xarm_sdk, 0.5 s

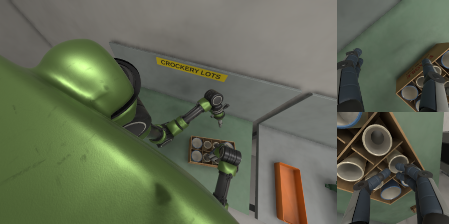R 356 -72 120, -23 13 -97, -97 -5 22, 10, tips 0 -14 145, 12 14 146, -12 13 146. L 545 74 213, 32 4 -95, -25 -96 -13, 126, tips 0 75 146, 12 -74 146, -12 -74 146. Base. Camera 78 47 921, 33 34 -88, 72 -70 0
right.set_servo_cartesian([355.9, -72.1, 120.5, 167.1, 7.9, -88.7])
right.set_gripper_position(68)
right.move_thumb(0.0, -13.7, 144.8)
right.move_index(11.5, 13.8, 146.0)
right.move_middle(-11.5, 13.1, 145.6)
left.set_servo_cartesian([545.0, 74.4, 213.0, -172.4, -17.0, -16.9])
left.set_gripper_position(850)
left.move_thumb(0.0, 75.4, 145.7)
left.move_index(11.5, -74.2, 146.4)
left.move_middle(-11.5, -74.2, 146.2)
base.move(0.0, 0.0, 0.0)

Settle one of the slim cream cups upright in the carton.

right.set_servo_cartesian([356.0, -72.9, 91.0, 167.2, 7.9, -88.7])
right.set_gripper_position(94)
right.move_thumb(0.0, -16.1, 145.8)
right.move_index(11.5, 15.4, 146.6)
right.move_middle(-11.5, 14.8, 146.2)
left.set_servo_cartesian([544.9, 74.3, 213.0, -172.4, -17.0, -16.9])
left.move_thumb(0.0, 74.6, 145.7)
left.move_index(11.5, -74.0, 146.2)
left.move_middle(-11.5, -74.1, 146.3)
